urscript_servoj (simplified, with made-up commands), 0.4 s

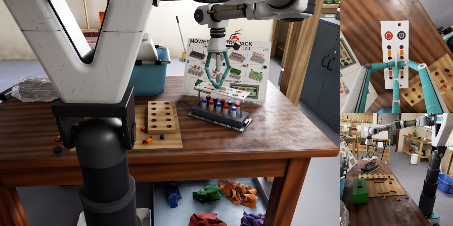R joints 74 44 -90 83 79 -83 -76, 622 -325 153, -7 -7 -100, -44 90 -3, 0, tips 0 -9 198, 6 3 199, -3 1 198. Torso joints 479. Base. Camera -447 -154 596, 88 2 -47, 3 -100 0
servoj([1.2921, 0.7688, -1.5648, 1.4420, 1.3778, -1.4527, -1.3298])
rq_move(255)
set_thumb([0.000, -0.009, 0.198])
set_index([0.006, 0.003, 0.199])
set_middle([-0.003, 0.001, 0.198])
set_torso([0.479])
set_base([0.000, 0.000, 0.0000])

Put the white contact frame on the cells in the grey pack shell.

servoj([1.2824, 0.7633, -1.5667, 1.4299, 1.3722, -1.4422, -1.3343])
rq_move(235)
set_thumb([0.001, 0.009, 0.191])
set_index([-0.013, -0.018, 0.186])
set_middle([0.008, -0.005, 0.193])
